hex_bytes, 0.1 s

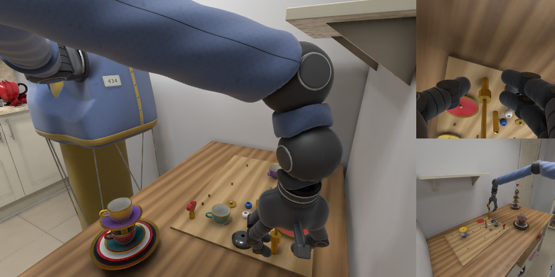R 145 366 357, 6 94 34, -98 0 19, 38, tips 0 -31 177, 15 29 178, -15 30 178. Base. Camera 475, 0 35 94, 100 1 0

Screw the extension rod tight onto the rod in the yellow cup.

800800800800800800C0A800800800800800800800800800800800800
